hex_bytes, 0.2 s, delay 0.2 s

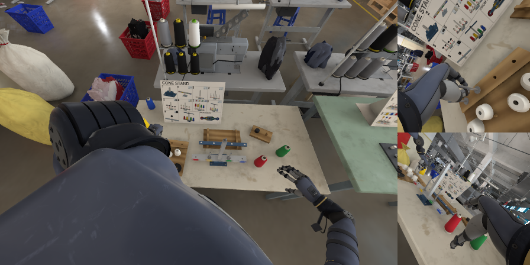R 418 722 145, -34 80 49, -42 -60 68, 96, tips 15 -12 123, 21 106 124, 4 106 125, -13 107 122, -28 104 102. L -250 792 429, -16 99 5, -25 0 -97, 0, tips 15 -37 124, 17 -55 126, 6 -43 68, -9 -40 61, -21 -40 55. Base. Head 44 60. Camera 889, 0 87 50, 100 0 0

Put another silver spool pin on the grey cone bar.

8008008008008008000008008008008008008008008008008008008008008008008057FB7DA800800800FF98008008008008008008008008008008008007FD7F77F3800800800800800
